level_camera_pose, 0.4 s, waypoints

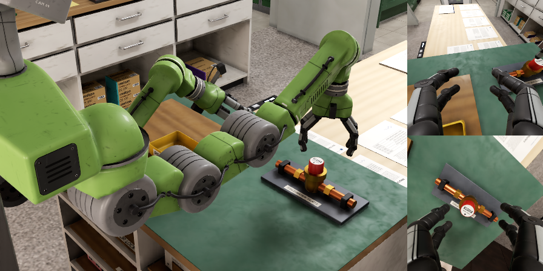R 301 723 1133, 0 100 0, 98 0 -19, 93, tips 18 -54 147, 18 55 147, -18 55 147, -18 -55 147. L 85 708 1278, 70 62 37, 47 0 -88, 60, tips 18 38 147, 18 -38 147, -18 -38 147, -18 38 147. Base. Camera 1727, 0 52 85, 100 1 0
R575681533500600500598500481093t500500500i500500500m500500500r500500500 L521677569570562537547500412060t500500500i500500500m500500500r500500500 B500500500

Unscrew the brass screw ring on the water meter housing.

R571691532500600500596500472064t500511500i500481500m500481500r500519500
